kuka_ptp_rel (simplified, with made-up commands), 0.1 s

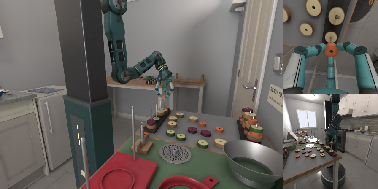R joints 15 -2 119 -40 -103 -117, 339 -142 989, 0 0 -100, 4 100 0, 29, tips 0 -21 151, 21 12 151, -20 11 152. Torso joints 840. Base. Camera -469 -625 1231, 75 62 -25, 64 -77 -2

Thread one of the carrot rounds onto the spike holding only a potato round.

PTP_REL {A1 -0.11, A2 -0.05, A3 -1.20, A4 0.14, A5 0.85, A6 0.87}
GRIP(14.2)
